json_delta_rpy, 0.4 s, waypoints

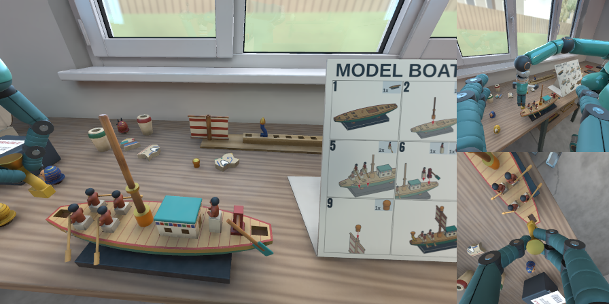R 453 161 155, 5 -2 -100, -56 83 -4, 1, tips 0 -10 146, 12 9 147, -12 8 147. L 278 354 432, 51 -86 -11, -86 -51 -1, 126, tips 0 75 145, 12 -74 147, -12 -74 147. Base. Head -20 33. Camera 192 -30 291, 79 -29 -55, -34 -94 0

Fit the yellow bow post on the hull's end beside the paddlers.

{"right": {"position": {"x": 3.2, "y": 2.6, "z": -33.7}, "rotation": {"roll": -4.8, "pitch": 4.1, "yaw": -0.8}, "grip": 0.00, "thumb": {"thumb_x": 0.0, "thumb_y": 3.2, "thumb_z": -1.1}, "index": {"index_x": 0.0, "index_y": -2.8, "index_z": -0.9}, "middle": {"middle_x": 0.0, "middle_y": -2.9, "middle_z": -1.0}}, "left": {"position": {"x": -0.2, "y": -0.2, "z": -0.1}, "rotation": {"roll": 0.1, "pitch": 0.0, "yaw": -0.1}}, "base": {"forward": 0.0, "left": 0.1, "turn_left": 0.0}}
